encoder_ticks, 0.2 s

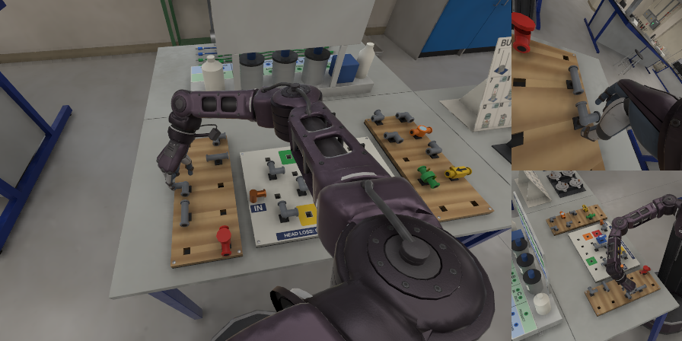R joints 77 37 -92 68 121 -70 -85, 521 -131 56, 0 -1 -100, -26 97 -1, 32, tips 12 9 105, 13 70 105, 5 37 62, -8 34 55, -18 33 50. Torso joints 646. Base. Head -40 52. Camera 110 -50 562, 48 -40 -78, -64 -77 0
2920,2472,1006,2817,3428,1249,1084,32,12,9,105,13,70,105,5,37,62,-8,34,55,-18,33,50,646,0,0,2048,1597,2635

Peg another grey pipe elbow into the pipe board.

2913,2471,1009,2813,3429,1253,1075,32,12,9,105,13,70,105,5,37,62,-8,34,54,-18,33,49,646,0,0,2048,1597,2635
